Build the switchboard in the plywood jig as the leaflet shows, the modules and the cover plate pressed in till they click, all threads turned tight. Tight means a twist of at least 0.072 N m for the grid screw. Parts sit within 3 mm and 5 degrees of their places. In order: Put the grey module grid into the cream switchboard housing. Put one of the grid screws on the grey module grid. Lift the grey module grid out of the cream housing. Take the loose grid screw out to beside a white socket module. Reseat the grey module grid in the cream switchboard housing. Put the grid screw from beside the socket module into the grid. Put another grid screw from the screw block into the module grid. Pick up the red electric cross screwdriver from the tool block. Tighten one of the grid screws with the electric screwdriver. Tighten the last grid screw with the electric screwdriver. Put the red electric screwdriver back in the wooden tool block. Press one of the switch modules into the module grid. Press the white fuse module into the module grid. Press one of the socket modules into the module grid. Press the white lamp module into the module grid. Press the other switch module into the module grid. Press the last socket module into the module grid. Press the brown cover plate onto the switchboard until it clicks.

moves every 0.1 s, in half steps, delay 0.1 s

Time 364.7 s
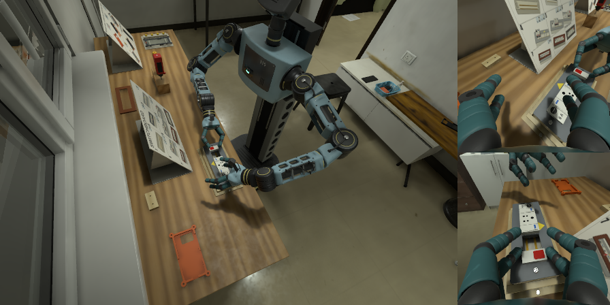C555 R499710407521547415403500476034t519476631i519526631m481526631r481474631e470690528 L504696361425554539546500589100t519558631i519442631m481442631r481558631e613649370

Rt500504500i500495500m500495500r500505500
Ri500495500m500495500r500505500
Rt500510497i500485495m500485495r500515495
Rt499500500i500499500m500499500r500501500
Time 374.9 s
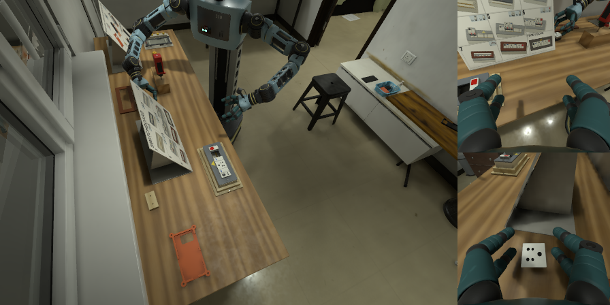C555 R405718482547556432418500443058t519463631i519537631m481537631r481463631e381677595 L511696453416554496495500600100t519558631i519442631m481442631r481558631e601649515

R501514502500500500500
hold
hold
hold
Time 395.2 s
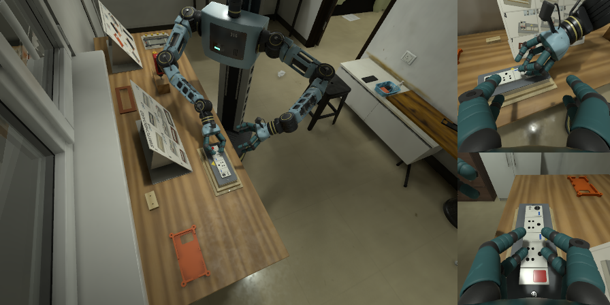C555 R502711399533553422408500461022t519481631i519519631m481519631r481483630e435667499 L530696407416554497496500600100t519558631i519442631m481442631r481558631e620649469

Rr500496502
R497508503t500488500i500512500m500513501r500482501
R497486503t500476500i500524500m500529500r500467500
R493452503t500466500i500534500m500547497r500449496
R480412504503498501500t500468500i500535500m500558492r500458497e466446492
R471382508505496502500t500478499i500524499m500528497r500479498e458422492
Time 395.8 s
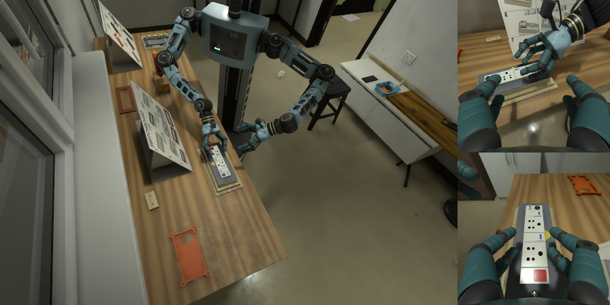C555 R502710399533554423408500461062t519460632i519538632m481540632r481457632e434666499 L530697406416554497496500600100t519558631i519442631m481442631r481558631e620649469

R457368511508494503500m500506500r500496501e449408497
R447364513510492504500m500493503e448406504
R440364518510490504500m500493503e445410514
R433368526508488503500e446420520
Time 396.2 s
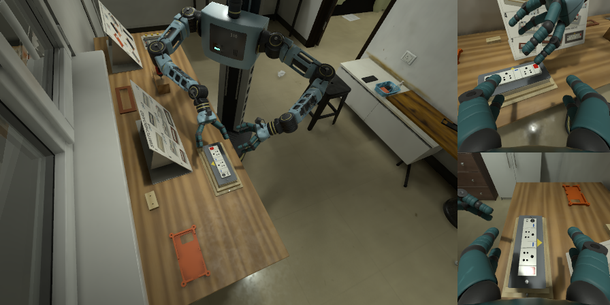C555 R496690400534557425409500459106t519438631i519561631m481566630r481436630e426653498 L530696407416554497496500600100t519558631i519442631m481442631r481558631e620649469

R427374537505488502500i500501500e438430534
R418384552505488502500
R411398567503488501500
R406416582500488500500
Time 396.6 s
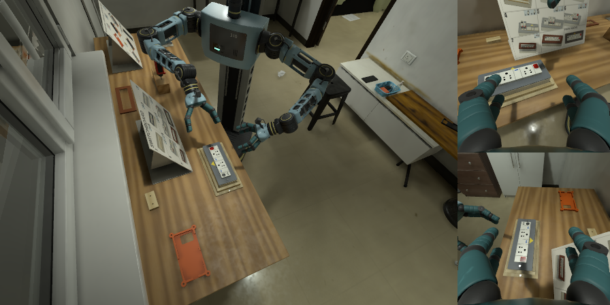C555 R484670405537560429411500454108t519438631i519562631m481563631r481438631e416641504 L530696407416554497496500600100t519558631i519442631m481442631r481558631e620649469

R405434594497488499500
R405454605497488499500
R407470615497488497500e426504618
R409486620497488499500e431510631
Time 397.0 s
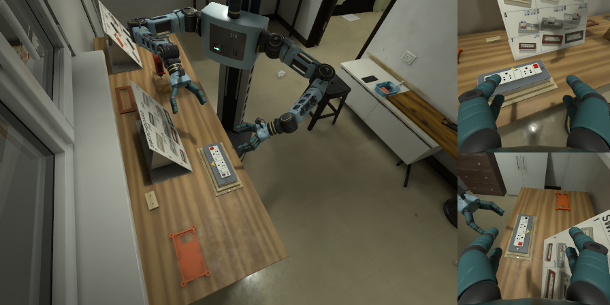C555 R469658419542559431414500448108t519438631i519562631m481562631r481438631e402638518 L530696407416554497496500600100t519558631i519442631m481442631r481558631e620649469

R412502621499486498500e442512637
R414512620499482498500e455514642
R413518619498480496500
R419516607497480497500
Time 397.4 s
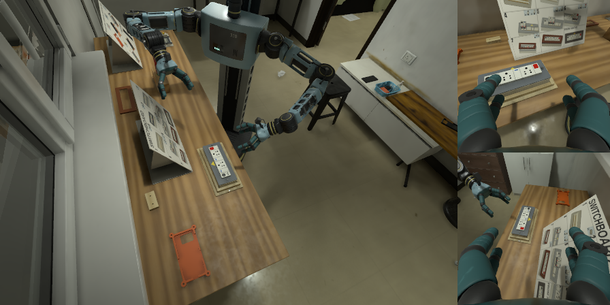C555 R455657438547558433418500442108t519438631i519562631m481562631r481438631e392640541 L530696407416554497496500600100t519558631i519442631m481442631r481558631e620649469

R433508589497480497500
R452502561497484497500
R473500535
hold
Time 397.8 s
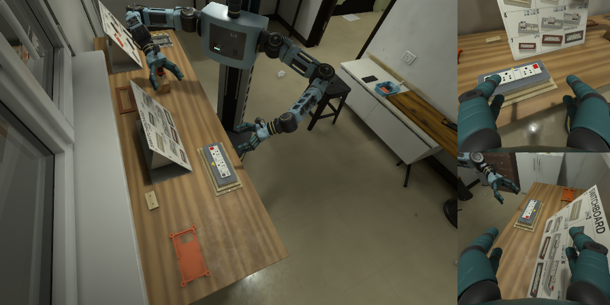C555 R443658454555555437425499434108t519438631i519562631m481562631r481438631e390641560 L529696407416554497496500600100t519558631i519442631m481442631r481558631e620649469

hold
hold
hold
hold
hold
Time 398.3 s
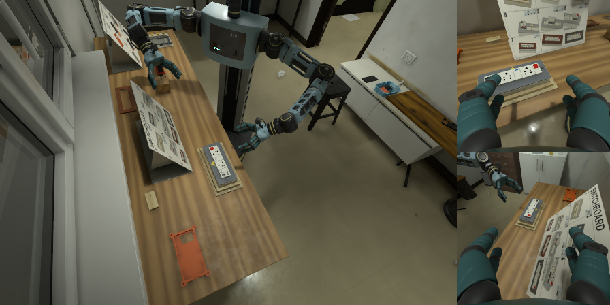C555 R442659456556555438426500433108t519438631i519562631m481562631r481438631e390641562 L529696407416554497496500600100t519558631i519442631m481442631r481558631e620649469

R499500503
R501502502
hold
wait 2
B499499500
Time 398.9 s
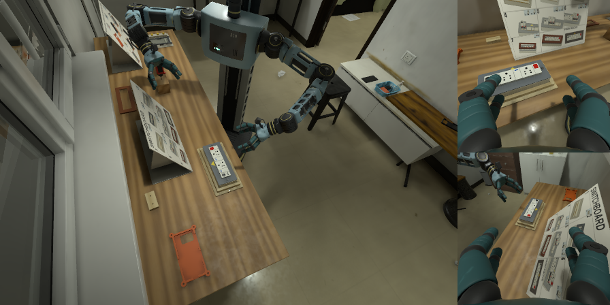C555 R442659455556555438426500433108t519438631i519562631m481562631r481438631e390641562 L530696407416554497496500600100t519558631i519442631m481442631r481558631e620649469

B495495500
B486486500
B476475500
B467467500
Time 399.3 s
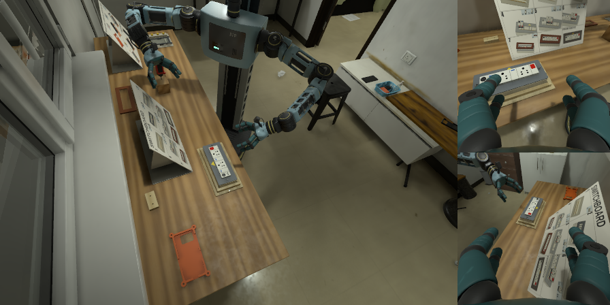C555 R440659459556555438426500433108t519438631i519562631m481562631r481438631e388641566 L528697411416553497496499600100t519558631i519442631m481442631r481558631e619649473

B461462500
B458459501
B459458501
B462461500
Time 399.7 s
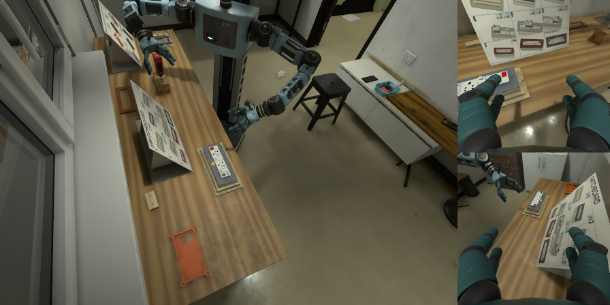C555 R431659484556555438426500432108t519438631i519562631m481562631r481438631e380641587 L518696435416554497496500600100t519558631i519442631m481442631r481558631e610649494

B467467500
B475475500
B484484500
hold
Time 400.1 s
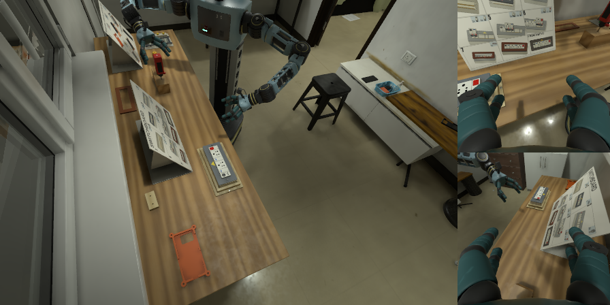C555 R423659501556554438426500433108t519438631i519562631m481562631r481438631e372641606 L511696453416554496496500600100t519558631i519442631m481442631r481558631e602649513

hold
hold
hold
hold
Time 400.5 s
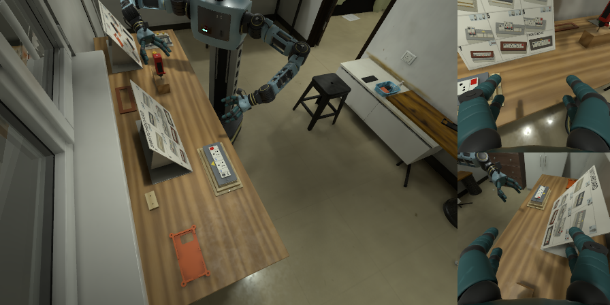C555 R423659500556555438426500433108t519438631i519562631m481562631r481438631e371641608 L511697452416554497496499600100t519558631i519442631m481442631r481558631e601649515

hold
R499498503
hold
hold
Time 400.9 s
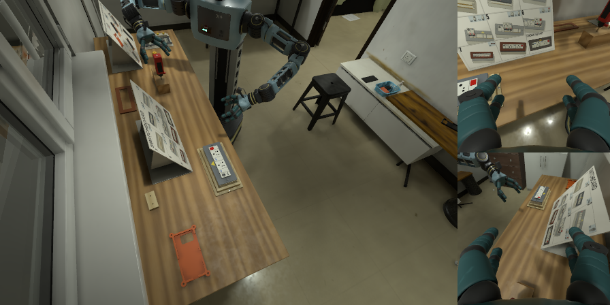C555 R423659501556555438426500433108t519438631i519562631m481562631r481438631e371641608 L511696453416554497496500600100t519558631i519442631m481442631r481558631e601649515

hold
hold
R475504493497502499500
R447510483496504495500
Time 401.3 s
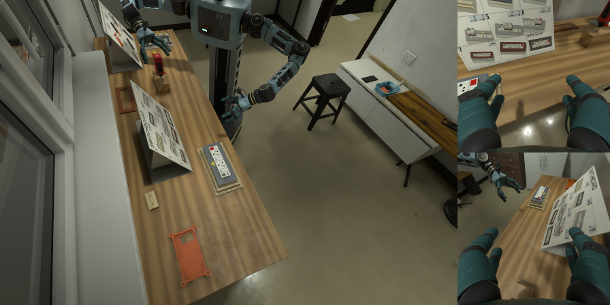C555 R423659501556555438426500433108t519438631i519562631m481562631r481438631e371641608 L511696453416554497496500600100t519558631i519442631m481442631r481558631e601649515

R416522470492508492500
R400532462487512490500
R409554462482522488500
R429574464479532485500
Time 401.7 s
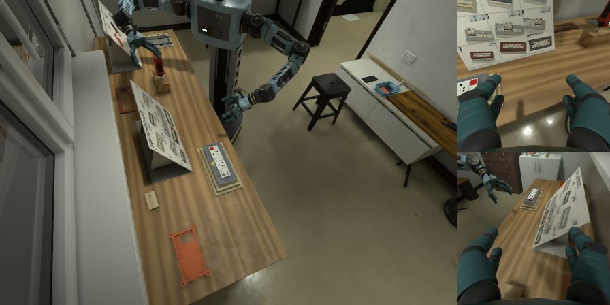C555 R410663496556549433423500436108t519438631i519562631m481562631r481438631e371643609 L511696453416554497496500600100t519558631i519442631m481442631r481558631e601649515

R453596470477538486500
R467610473477540486500
R469622472478538489500
R462628470481534491500
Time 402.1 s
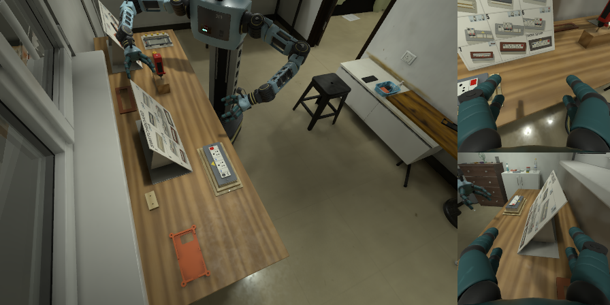C555 R402678490545535418412500452108t519438631i519562631m481562631r481438631e371647611 L511696453416554497496500600100t519558631i519442631m481442631r481558631e601649515

R451630471484530494500e525606487
R441630477488526496500e538624493
R429624495496522500500e544616501
R417616515505518502500
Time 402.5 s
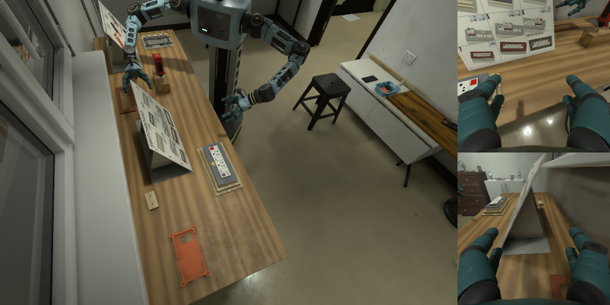C555 R393698484533526409406500465108t519438631i519562631m481562631r481438631e375662609 L511696453416554497496500600100t519558631i519442631m481442631r481558631e601649515

R408598538518508506500
R403580553528500510500
R401560558536492513500
R407544558538488514500
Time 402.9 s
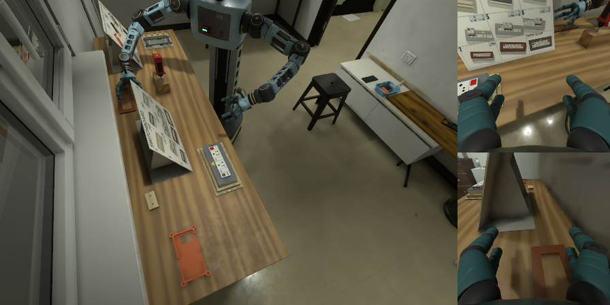C555 R378714490529536411405499469108t519438631i519562631m481562631r481438631e378671610 L511696453416554497496500600100t519558631i519442631m481442631r481558631e601649515

R421530550535488511500
R438520539528490510500
R462510524
R482504514
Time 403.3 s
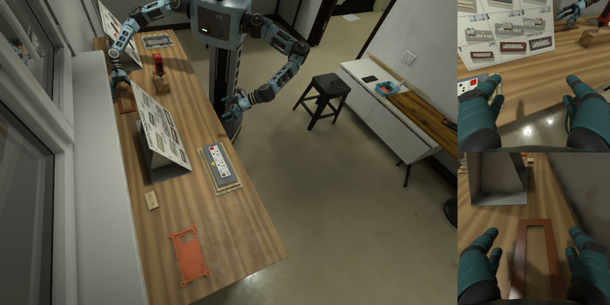C555 R366720498532553421407500462108t519438631i519562631m481562631r481438631e376666608 L511696453416554497496500600100t519558631i519442631m481442631r481558631e601649515

hold
hold
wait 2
R498500501500500500500
hold
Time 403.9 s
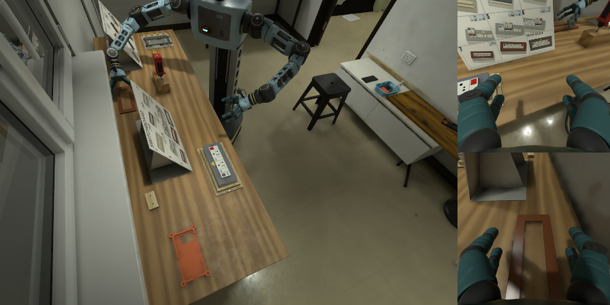C555 R365720499532555423408500462108t519438631i519562631m481562631r481438631e376665608 L511696453416554497496500600100t519558631i519442631m481442631r481558631e601649515

hold
hold
R498516501
R498532501
R499546503
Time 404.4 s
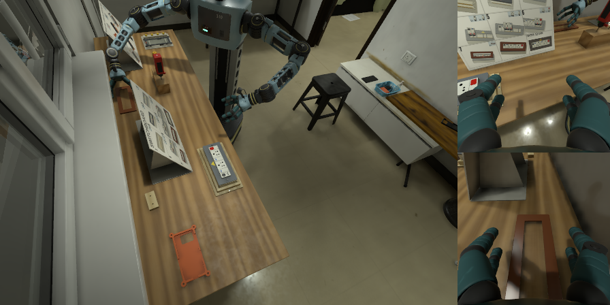C555 R365720499532555423408499462108t519438631i519562631m481562631r481438631e376665608 L511696453416554497496500600100t519558631i519442631m481442631r481558631e601649515

R497544503
R495534504501500497500
hold
hold
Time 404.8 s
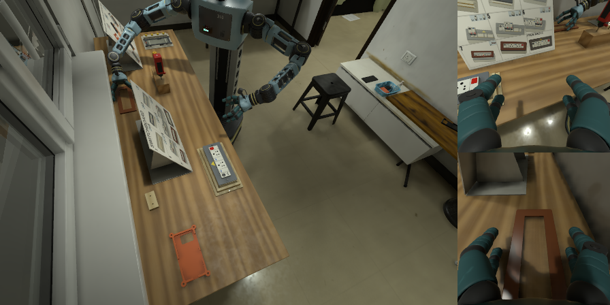C555 R366726498532556423408499461108t519438631i519562631m481562631r481438631e377669605 L512696453415553497496500600100t519558631i519442631m481442631r481558631e601649515

hold
hold
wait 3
R490508506t500513500i500488500m500489500r500512500
R486508508m500488500
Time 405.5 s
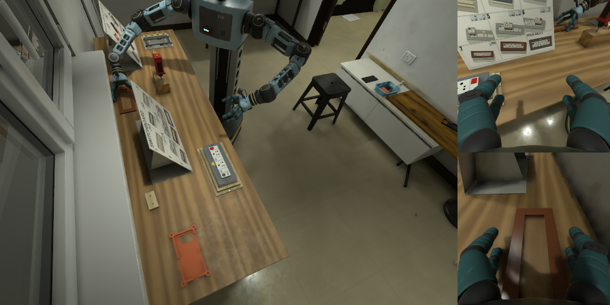C555 R366727498532555423408500461108t519438631i519562631m481562631r481438631e377669605 L512697453415553497496500600100t519558631i519442631m481442631r481558631e601649515

Rt500512500i500489500m500489500r500511500
Ri500492500m500491500r500509500
Rt500504500i500496500m500502500r500499500
Ri500496500m500502500
